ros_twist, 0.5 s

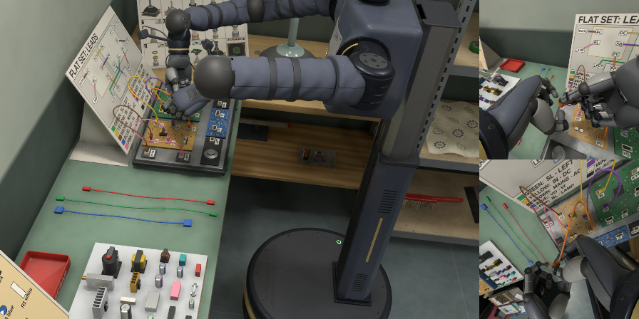R 522 -6 982, -28 85 -44, 23 -38 -90, 0, tips 15 37 124, 17 55 125, 6 45 63, -10 43 56, -22 42 51. L 514 9 969, 27 -42 -87, -81 -59 3, 17, tips 17 -24 106, 17 -69 108, 6 -43 74, -10 -41 64, -22 -40 57. Base. Camera 308 1279 1899, 1 -76 -65, -99 -8 7

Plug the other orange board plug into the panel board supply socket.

right_twist: {linear: {x: -0.088, y: -0.103, z: -0.017}, angular: {x: -0.27, y: -0.56, z: 0.46}}
right_gripper: {position: 0.001}
right_thumb: {thumb_x: 0.000, thumb_y: 0.000, thumb_z: 0.000}
right_index: {index_x: 0.000, index_y: 0.000, index_z: 0.000}
right_middle: {middle_x: 0.000, middle_y: 0.000, middle_z: 0.000}
right_ring: {ring_x: 0.000, ring_y: 0.000, ring_z: 0.000}
right_little: {little_x: 0.000, little_y: 0.000, little_z: 0.000}
left_twist: {linear: {x: -0.049, y: 0.025, z: 0.004}, angular: {x: -0.04, y: 0.11, z: -0.18}}
left_gripper: {position: 0.018}
left_thumb: {thumb_x: 0.000, thumb_y: 0.000, thumb_z: 0.000}
left_index: {index_x: 0.000, index_y: 0.000, index_z: 0.000}
left_middle: {middle_x: 0.000, middle_y: 0.000, middle_z: 0.000}
left_ring: {ring_x: 0.000, ring_y: 0.002, ring_z: 0.003}
left_little: {little_x: 0.001, little_y: 0.000, little_z: 0.003}
cmd_vel: {linear: {x: 0.000, y: 0.000}, angular: {z: 0.000}}
